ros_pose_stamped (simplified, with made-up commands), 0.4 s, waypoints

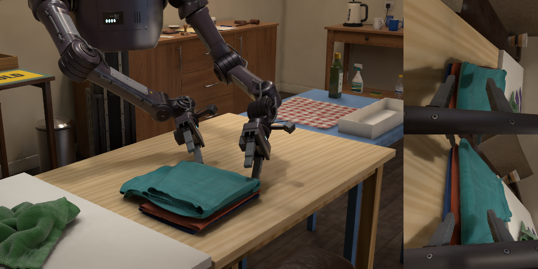R 496 96 68, 90 -18 -41, 27 -51 82, 52. L 665 186 69, 68 -50 -54, 27 -51 82, 49. Base. Camera 1813 -438 582, -88 37 -30, 39 92 -1
right_pose: {position: {x: 0.4958, y: 0.0957, z: 0.0681}, orientation: {x: 0.754, y: 0.367, z: 0.432, w: 0.333}}
right_gripper: {position: 0.0517}
left_pose: {position: {x: 0.6648, y: 0.1858, z: 0.0690}, orientation: {x: 0.825, y: 0.295, z: 0.271, w: 0.399}}
left_gripper: {position: 0.0494}
base: {forward: 0.0000, left: 0.0000, turn_left: 0.000}

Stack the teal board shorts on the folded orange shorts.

right_pose: {position: {x: 0.4831, y: 0.1206, z: 0.0830}, orientation: {x: 0.757, y: 0.365, z: 0.431, w: 0.328}}
left_pose: {position: {x: 0.6516, y: 0.2108, z: 0.0813}, orientation: {x: 0.829, y: 0.292, z: 0.269, w: 0.394}}
base: {forward: -0.0001, left: 0.0000, turn_left: 0.000}
